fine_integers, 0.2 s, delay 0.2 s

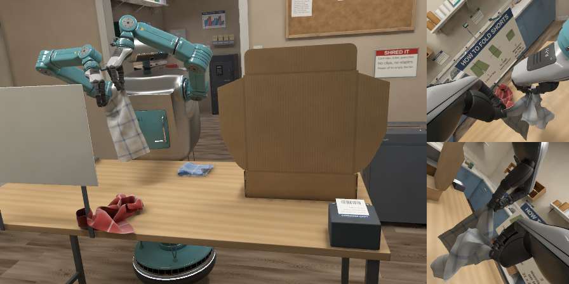R 491 -8 343, 14 10 -99, 82 54 17, 0, tips 17 42 123, 21 57 125, 4 57 124. L 491 78 403, -14 1 -99, -98 11 14, 0, tips 14 -40 125, 20 -51 126, 5 -50 125. Base. Camera 1676 760 536, -93 -27 -27, -26 96 -7
49075,-776,34323,14462,26911,2324,0,1717,4204,12265,2079,5661,12458,432,5654,12445,49120,7809,40318,20283,-22606,-1510,0,1396,-3950,12544,2043,-5144,12594,469,-4965,12530,0,0,0

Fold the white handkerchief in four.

49113,-804,34283,14463,26913,2320,0,1646,4691,12096,2079,5261,12358,443,5382,12353,49146,7791,40298,20278,-22628,-1507,0,1597,-5413,12078,1982,-4239,12276,484,-4577,12330,1,3,0
